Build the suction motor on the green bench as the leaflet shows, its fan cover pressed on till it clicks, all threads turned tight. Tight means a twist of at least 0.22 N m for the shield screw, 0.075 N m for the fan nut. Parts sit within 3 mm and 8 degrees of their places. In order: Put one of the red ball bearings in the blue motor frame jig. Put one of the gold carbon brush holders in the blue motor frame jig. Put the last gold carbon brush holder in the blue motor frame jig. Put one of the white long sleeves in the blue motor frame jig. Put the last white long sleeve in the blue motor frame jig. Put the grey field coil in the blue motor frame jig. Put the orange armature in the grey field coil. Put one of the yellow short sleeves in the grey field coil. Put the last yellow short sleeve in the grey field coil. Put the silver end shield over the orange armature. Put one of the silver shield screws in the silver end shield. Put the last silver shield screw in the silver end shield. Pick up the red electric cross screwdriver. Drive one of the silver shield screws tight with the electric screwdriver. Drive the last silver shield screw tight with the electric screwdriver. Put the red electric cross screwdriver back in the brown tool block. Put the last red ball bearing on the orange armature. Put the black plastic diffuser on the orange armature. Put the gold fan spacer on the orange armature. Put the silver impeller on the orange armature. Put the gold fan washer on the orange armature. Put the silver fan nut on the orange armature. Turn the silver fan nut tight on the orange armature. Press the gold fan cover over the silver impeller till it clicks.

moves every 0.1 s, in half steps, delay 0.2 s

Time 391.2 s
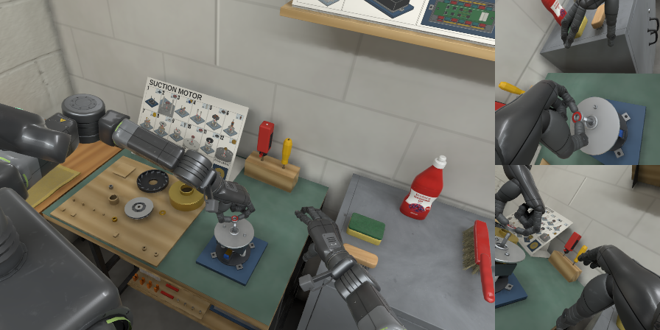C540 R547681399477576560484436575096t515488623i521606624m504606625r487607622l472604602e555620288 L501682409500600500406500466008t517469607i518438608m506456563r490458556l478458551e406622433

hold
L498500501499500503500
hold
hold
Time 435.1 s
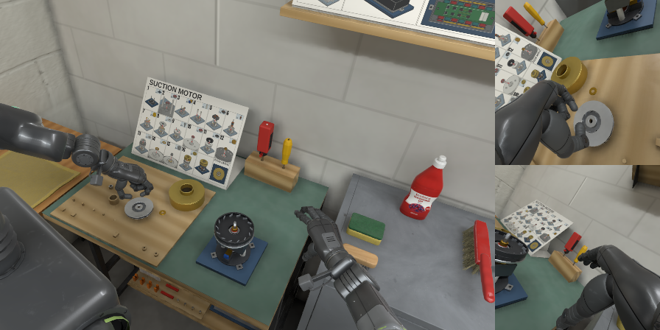C540 R547681399477576560484436575096t515488623i521606624m504606625r487607622l472604602e555619288 L423702446500600500406500466013t517472609i517432612m506457577r490460566l479461559e332622418

Lm502451517
Lt497511498m502472502
hold
hold
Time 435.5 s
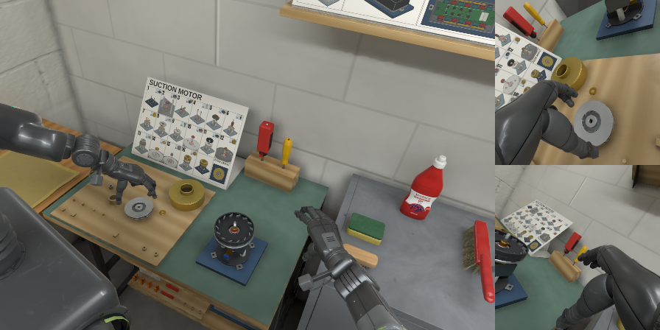C540 R547681399477576560484436575096t515488623i521606624m504606625r487607622l472604602e555619288 L423702446500600500406500466093t517508624i523396624m505405626r490460566l479461559e332622418

L503508496t500499500i500500501m500500499
L503518494t500499500m500501500
L503532494
L503540496
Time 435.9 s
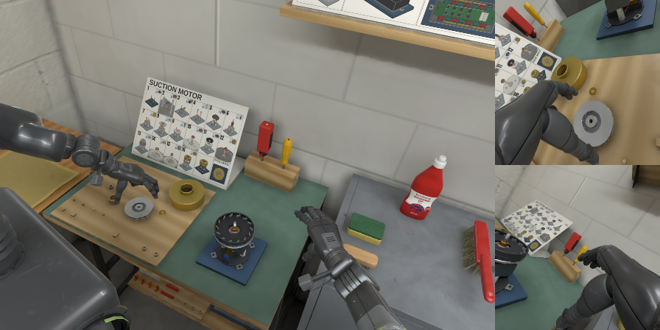C540 R547681399477576560484436575096t515488623i521606624m504606625r487607622l472604602e555619288 L423703446500600500406500466096t515512623i524394624m506394625r490460566l479461559e332623418

L501538497e516504512
L501526497
L500512500
hold
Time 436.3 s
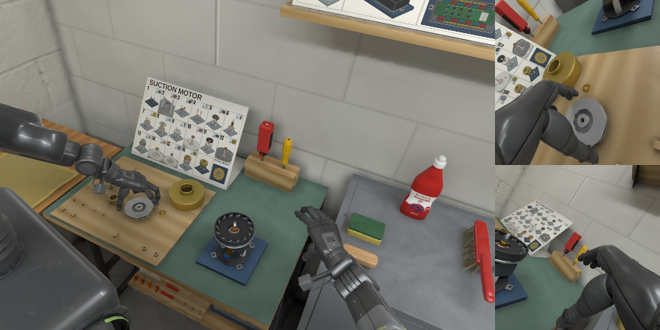C540 R547681399477576560484436575096t515488623i521606624m504606625r487607622l472604602e555619288 L424710445500600500406500466096t515511623i523396625m506395625r490460566l479461559e335624420

hold
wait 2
Lt500491501i500504500m500505500
Li500504500
Lt500492501m500505500
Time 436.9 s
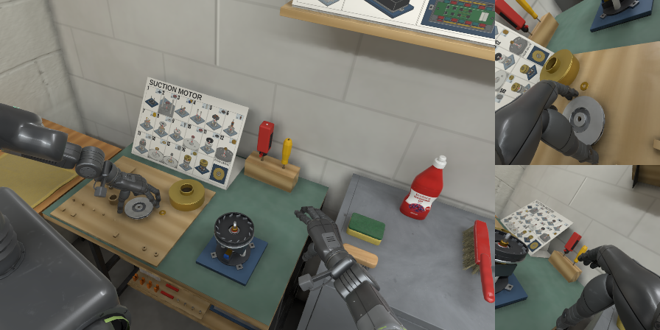C540 R547681399477576560484436575096t515488623i521606624m504606625r487607622l472604602e555619288 L424712445500600500406500466096t515511623i523396625m506395625r490460566l479461559e336624421

Lt500499500i501495498m500505500
Lm500505500
Lm500505500
Lm500501500
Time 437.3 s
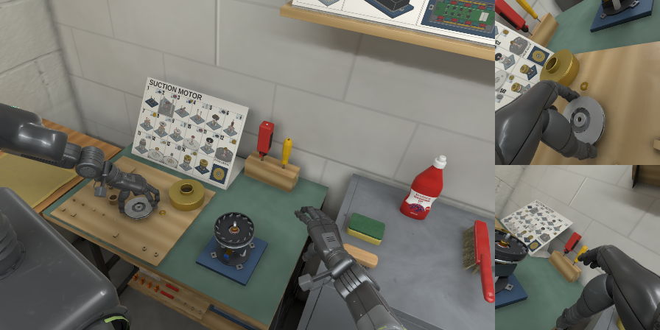C540 R547681399477576560484436575096t515488623i521606624m504606625r487607622l472604602e555619288 L424712445500600500406500466088t515504624i523402627m506401625r490460566l479461559e336624421

Lt500492501i500497499m500502500
Lt500488502i500499500m500503500r500500497l500500497
Lm500504500
Li500501500m500506500r500500497l501500497
Lt499493500r500500497l501499498
Ll501499498
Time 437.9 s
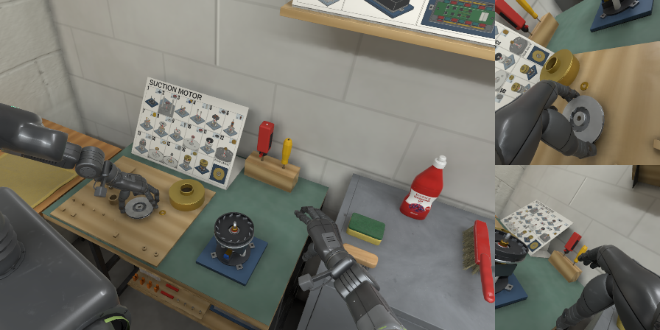C540 R547681399477576560484436575096t515488623i521606624m504606625r487607622l472604602e555619288 L424712445500600500406500466086t516501625i524400626m506402625r490460563l479461557e336624421

Lr500500497l500500498
Lr500500497l500500498
hold
L499492498r499499498l500499498
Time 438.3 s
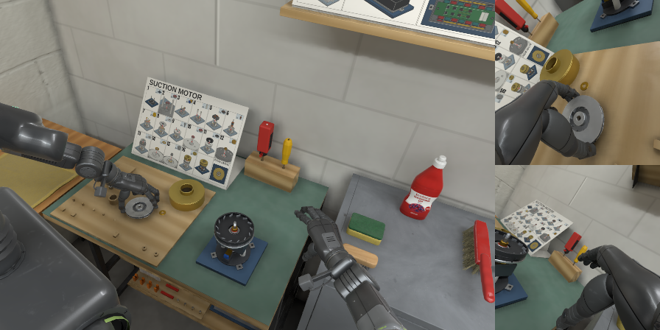C540 R547681399477576560484436575096t515488623i521606624m504606625r487607622l472604602e555619288 L424712445500600500406500466085t515501624i524401626m506402625r490460560l479460554e336624421

L499484498
L499478498
L501480497r500499499l500499499
L501486497
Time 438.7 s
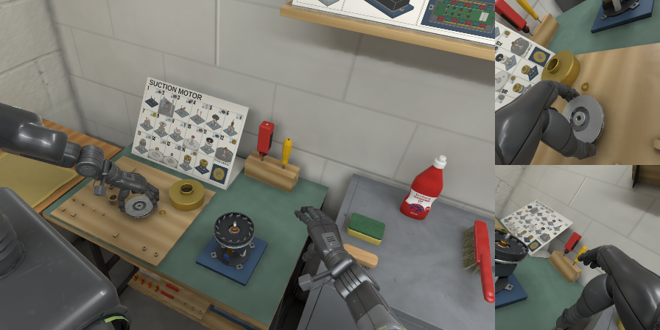C540 R547681399477576560484436575096t515488623i521606624m504606625r487607622l472604602e555619288 L424710445500600500406500466085t515501624i524401626m506402625r490459558l479459552e335624420

L500492500
hold
hold
hold
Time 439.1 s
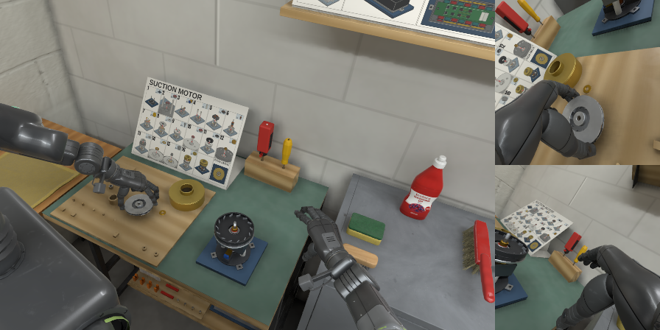C540 R547681399477576560484436575096t515488623i521606624m504606625r487607622l472604602e555619288 L424708445500600500406500466085t515501624i524401626m506402625r490458557l478458552e334623420

L501486497
L504470495
L523448487
L546436477
L574438464
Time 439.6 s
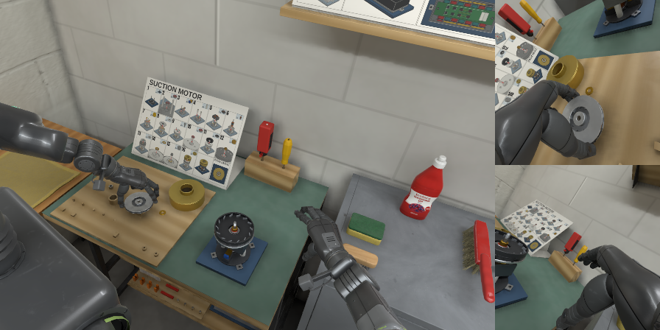C540 R547681399477576560484436575096t515488623i521606624m504606625r487607622l472604602e555619288 L425705445500600500406500466085t515501624i524401626m506402625r490458557l478458552e334623419

L591454454
L603462450e579494548
L606462448e595492548
L604460449e599488543
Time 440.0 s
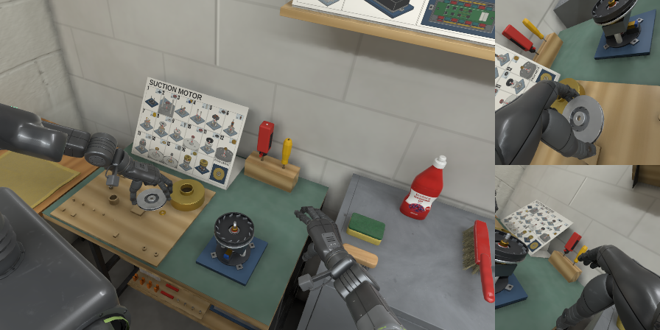C540 R547681399477576560484436575096t515488623i521606624m504606625r487607622l472604602e555619288 L440694437500600500406500466085t515501624i524401626m506402625r490458557l478458552e340622424

L604462449
L603462447
L602462448
L600462449
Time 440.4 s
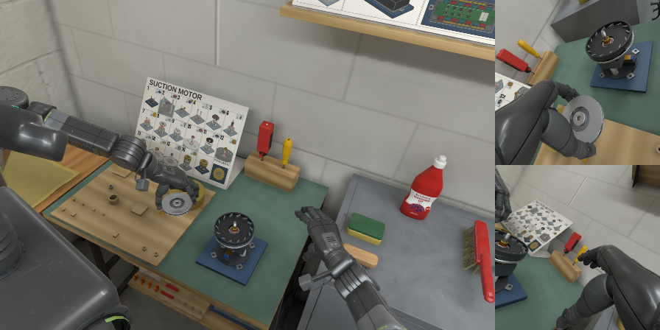C540 R547681399477576560484436575096t515488623i521606624m504606625r487607622l472604602e555619288 L461687428500600500406500466085t515501624i524401626m506402625r490458557l478458552e360620433

L600462449e616484507
L601462451e612480500
L603462450e614480492
L593472453e606490485
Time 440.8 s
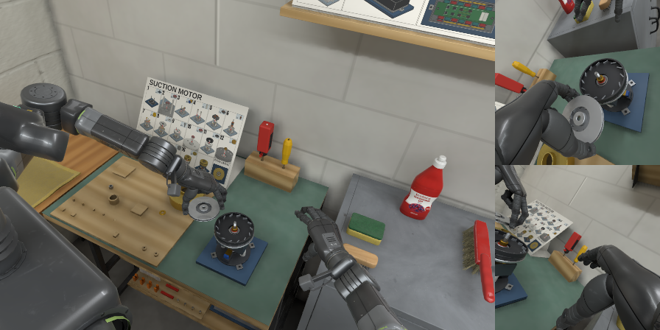C540 R547681399477576560484436575096t515488623i521606624m504606625r487607622l472604602e555619288 L482680418500600500406500466085t515501624i524401626m506402625r490458557l478458552e382618436

L580484458e591496482
L548500476e552504487
L518516490e522510495
L498516501
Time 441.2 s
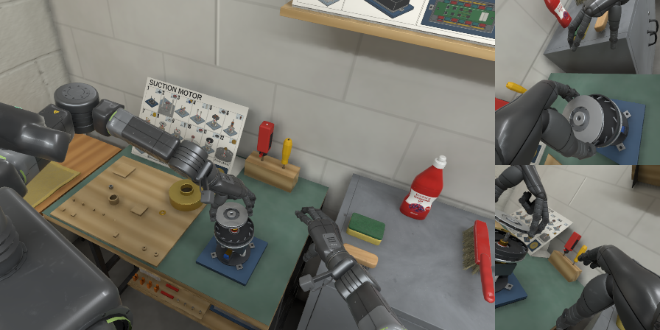C540 R547681399477576560484436575096t515488623i521606624m504606625r487607622l472604602e555619288 L500675409499600500406499466085t515501624i524401626m506402625r490458557l478458552e403615434

L494510501
hold
hold
hold
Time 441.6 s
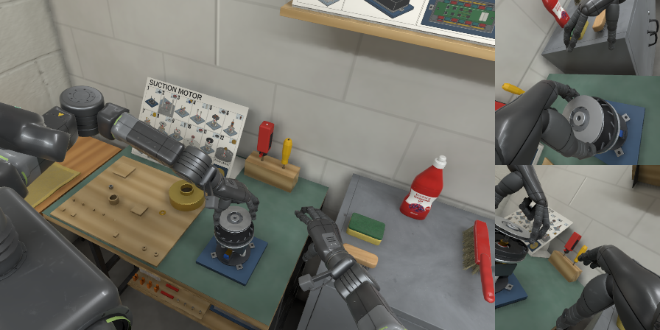C540 R547681399477576560484436575096t515488623i521606624m504606625r487607622l472604602e555619288 L501678409500600500406500466085t515501624i524401626m506402625r490458557l478458552e406617433

L499502498502500499500
L501504497504500498500
hold
hold
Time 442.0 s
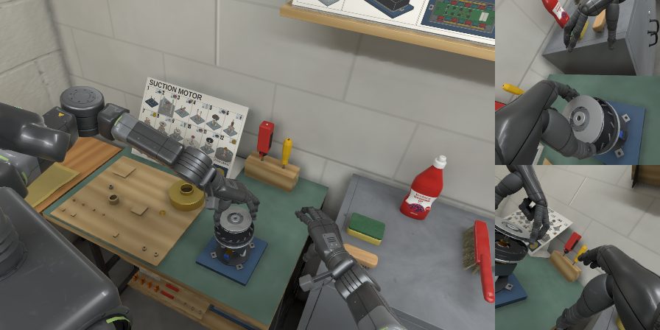C540 R547681399477576560484436575096t515488623i521606624m504606625r487607622l472604602e555619288 L501679409500600501406500466085t515501624i524401626m506402625r490458557l478458552e406617433

L497498499
hold
hold
hold
Lt501493501r500499500
L496498500
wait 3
L496502500501500502500
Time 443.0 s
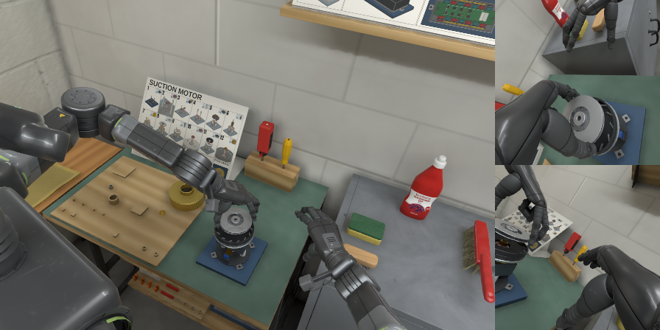C540 R547681399477576560484436575096t515488623i521606624m504606625r487607622l472604602e555619288 L501679408501600501406501466085t516501624i524401626m506402625r490458557l478458551e407618433

L496506502
L498508501
L497508499
hold
Lt499493501
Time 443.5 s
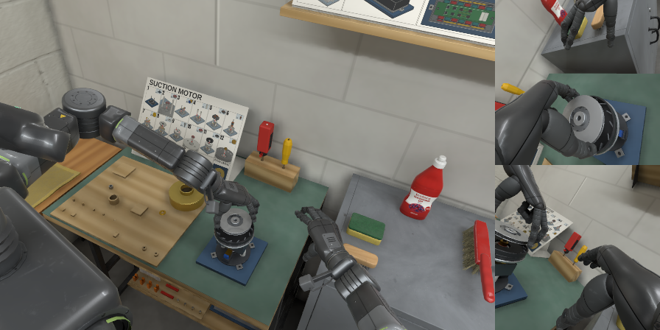C540 R547681399477576560484436575096t515488623i521606624m504606625r487607622l472604602e555619288 L501681409500600502406500466085t516501624i524401626m506402625r490458557l478458551e407618433

hold
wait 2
L498504501
L497508499
L497512499
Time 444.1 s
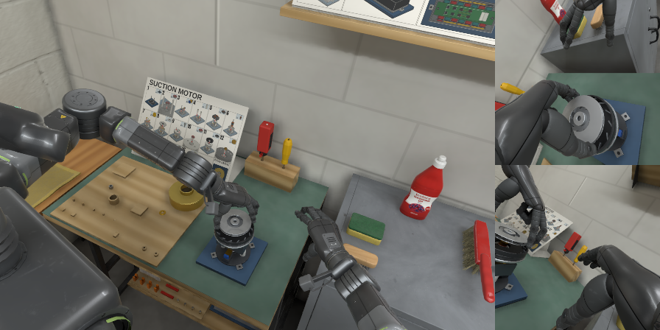C540 R547681399477576560484436575096t515488623i521606624m504606625r487607622l472604602e555619288 L501681409500600502406500466085t516501624i524401626m506402625r490458557l478458551e407619433

L497510499
L497506499
hold
L497498499
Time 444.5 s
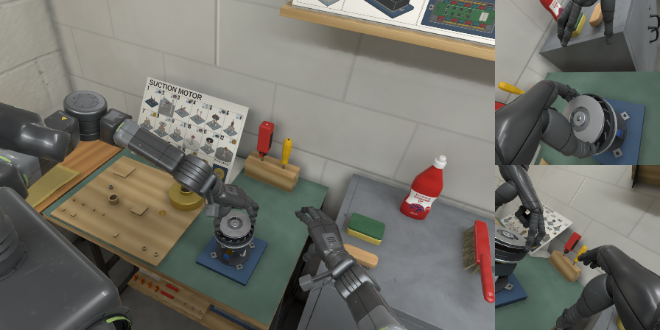C540 R547681399477576560484436575096t515488623i521606624m504606625r487607622l472604602e555619288 L501684409500600502406500466085t516501624i524401626m506402625r490458557l478458551e407620433

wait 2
Lt499497500m500503500
Lt500499500i500501500m500501500
Lt500501500i500499500m500499500
Lt500501500i500498499m500498500
Lt500502500i500497499m500497500
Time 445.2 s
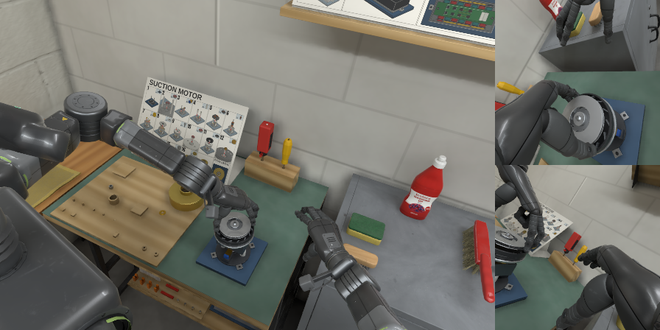C540 R547681399477576560484436575096t515488623i521606624m504606625r487607622l472604602e555619288 L501684408500600502406500466086t515502624i524401626m506402625r490458557l478458551e407620433

Lt500503500i500497499m500497500
Lt500507499i500496499m500496500r500500503l500502503
Lr500501504l500501503
Lt500503500i500499500r500501503l500502505
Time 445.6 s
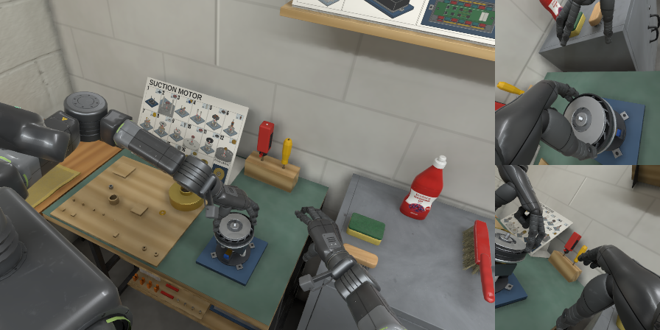C540 R547681399477576560484436575096t515488623i521606624m504606625r487607622l472604602e555619288 L501684408500600502406500466093t515506624i524397625m506398625r490458557l478458552e407620433

Lt500501500i500501500r500503504l500500503
Lr500502504l500500503
hold
Lr500500502l501500502
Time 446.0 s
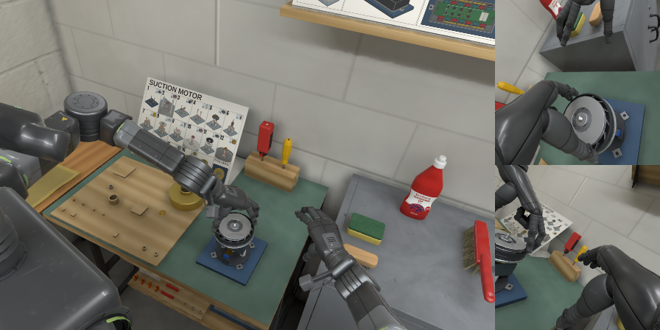C540 R547681399477576560484436575096t515488623i521606624m504606625r487607622l472604602e555619288 L501684408500600502406500466096t515510624i524397625m506396625r490460562l478460556e407620433

Li500499500r500500502
hold
Lr500499501l500501501
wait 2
L497488499
L497478499
L498472501
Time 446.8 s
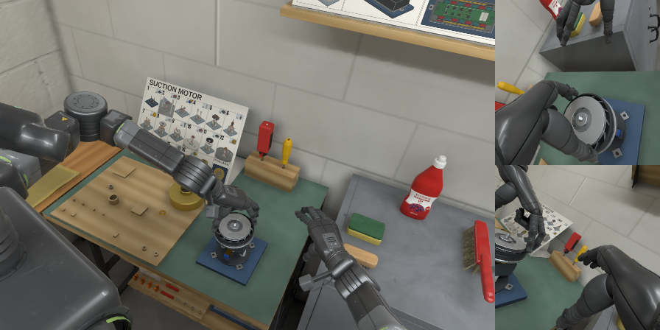C540 R547681399477576560484436575096t515488623i521606624m504606625r487607622l472604602e555619288 L501684408500600502406500466096t515510624i524396625m506396625r490460566l478461559e407620433

L497474499
hold
L497492499
hold
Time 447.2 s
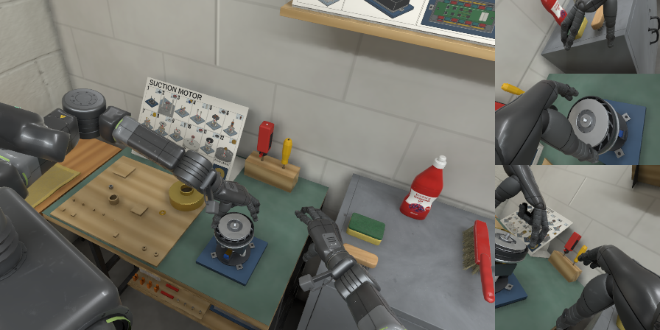C540 R547681399477576560484436575096t515488623i521606624m504606625r487607622l472604602e555619288 L501680409500600502406500466096t515510624i524396625m506396625r490460566l478461559e407618433

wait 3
Li499500500m499507500
Lt500501500i496499500m498532494
Lt500502499i494499499m499554472
Li493499499m501549455
